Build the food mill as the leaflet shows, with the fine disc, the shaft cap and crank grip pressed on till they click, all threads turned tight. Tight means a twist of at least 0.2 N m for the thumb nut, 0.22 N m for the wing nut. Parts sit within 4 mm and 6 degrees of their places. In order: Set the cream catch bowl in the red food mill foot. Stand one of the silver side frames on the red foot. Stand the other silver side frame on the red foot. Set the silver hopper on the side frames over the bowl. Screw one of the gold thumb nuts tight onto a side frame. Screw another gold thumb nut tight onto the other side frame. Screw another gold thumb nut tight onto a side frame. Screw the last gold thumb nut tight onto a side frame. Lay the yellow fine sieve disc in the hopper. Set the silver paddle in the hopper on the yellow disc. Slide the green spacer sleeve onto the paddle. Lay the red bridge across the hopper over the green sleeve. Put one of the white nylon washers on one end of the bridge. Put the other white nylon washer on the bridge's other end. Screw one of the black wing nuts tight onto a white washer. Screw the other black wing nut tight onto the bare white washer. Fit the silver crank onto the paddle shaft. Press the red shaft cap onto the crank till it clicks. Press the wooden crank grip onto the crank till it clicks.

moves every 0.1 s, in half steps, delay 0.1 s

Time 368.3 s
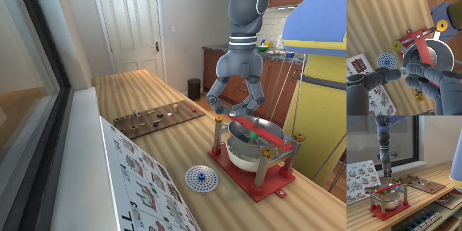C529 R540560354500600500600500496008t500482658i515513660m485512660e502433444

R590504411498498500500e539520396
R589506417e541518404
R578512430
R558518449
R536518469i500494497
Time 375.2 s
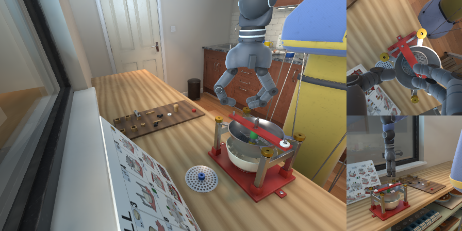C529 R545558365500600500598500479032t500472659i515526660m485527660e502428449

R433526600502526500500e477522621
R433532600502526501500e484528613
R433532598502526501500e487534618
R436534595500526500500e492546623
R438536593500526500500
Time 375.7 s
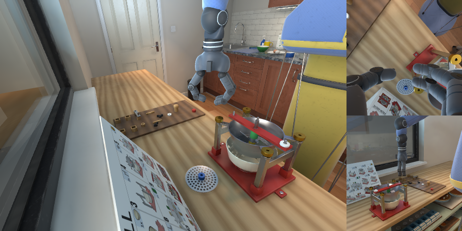C529 R527566391501600500590499456032t500472659i515526660m485527660e496434480

R438540595500526502500
R436540593500526502500e509530607
R436544595500526502500e513528600
R437544591500526502500e516530595
R438548593500526502500e520532592
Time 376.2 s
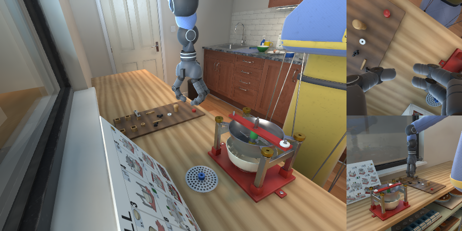C529 R510577417500600500577499437032t500472659i515527660m485527660e498443509

R438548593500524500500e521532590
R439552590500520500500e523530581
R441556588500518502500
R447560580500512502500
R452552567500506502500
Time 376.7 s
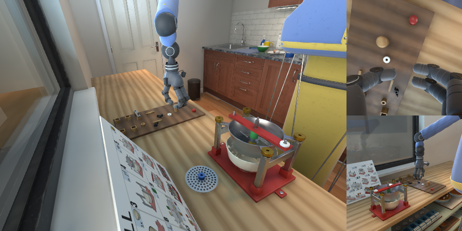C529 R494592441501600500564499423032t500472659i515527660m485527660e503451530

R470550548
R484538526
R496520509
hold
hold
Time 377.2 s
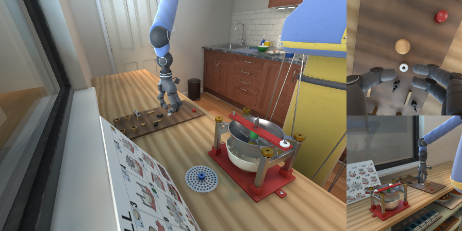C529 R487602450501600500563500422032t500472659i515527660m485527660e505456537

hold
hold
hold
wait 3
R501512498
R500526498
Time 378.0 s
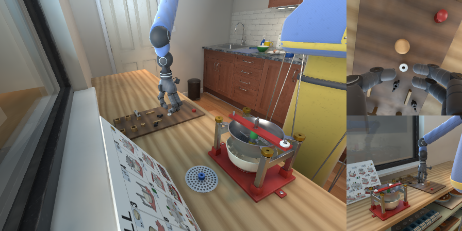C529 R487602450500600500563500422032t500472659i515527660m485527660e505456537

R500532500
R502526500t500505500i500496500m500496500
R504516499t500506500i500495500m500495500
R504506499i500495500m500495500
Rt500503500i500495500m500495500
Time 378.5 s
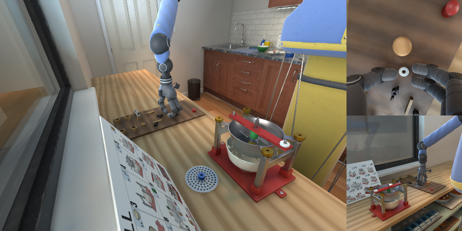C529 R487609450500600500563500422025t500476659i515524660m485524660e505460535

Rt500502500i500495500m500495500
Rt500503500i500495500m500495500
Rt500503499i500495500m500495500
Rt500504499i500495500m500495500
Rt500504500i500495500m500495500
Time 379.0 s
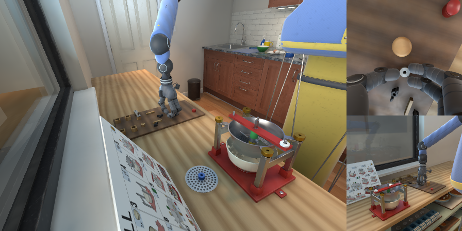C529 R487610450500600500563500422013t500480659i515516660m485517660e505460535

Rt500499500i500500499m500495500
Rt500498500i500500499m500495500
Rm500495500
Rt500502499i500499499m500500499
Rt500504499i500497499m500500499
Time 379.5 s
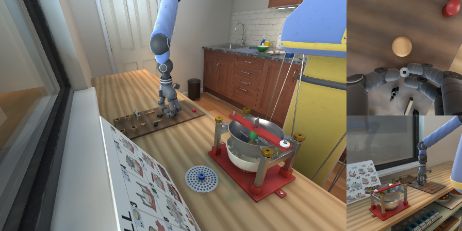C529 R487609450500600500563500422010t500480659i515515660m485510660e505460535

hold
Rt500503499m500499499
Rm500498499
R502496500t500503499i500496498
R502494500t500504498m500497498
